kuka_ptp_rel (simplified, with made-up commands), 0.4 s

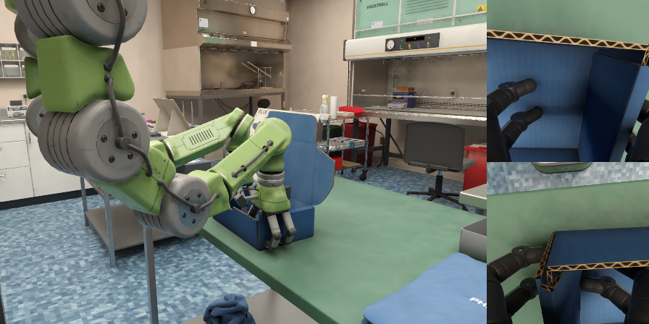R joints -22 0 35 74 131 136 64, 476 -30 7, 1 4 -100, 6 100 4, 25, tips 19 -22 129, 18 19 127, -18 20 128, -18 -21 128. L joints -5 -3 43 66 125 137 43, 510 169 16, 0 4 -100, -1 100 4, 68, tips 18 41 143, 18 -43 143, -18 -38 143, -18 41 142. Torso joints 746. Base. Camera -12 -693 383, 52 83 -21, 84 -54 -1

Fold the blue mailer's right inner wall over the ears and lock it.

R: PTP_REL {A1 2.77, A2 -0.98, A3 -1.52, A4 2.28, A5 5.60, A6 -2.84, A7 0.21}
R: GRIP(7.8)
R: SET_thumb({thumb_x 0.0, thumb_y 8.2, thumb_z -1.4})
R: SET_index({index_x 0.0, index_y -7.9, index_z -1.8})
R: SET_middle({middle_x 0.0, middle_y -7.9, middle_z -1.6})
R: SET_ring({ring_x 0.0, ring_y 7.9, ring_z -1.6})
L: GRIP(53.1)
L: SET_thumb({thumb_x 1.2, thumb_y 0.6, thumb_z -0.6})
L: SET_index({index_x 0.0, index_y 1.2, index_z -1.0})
L: SET_middle({middle_x 0.0, middle_y -1.8, middle_z 0.0})
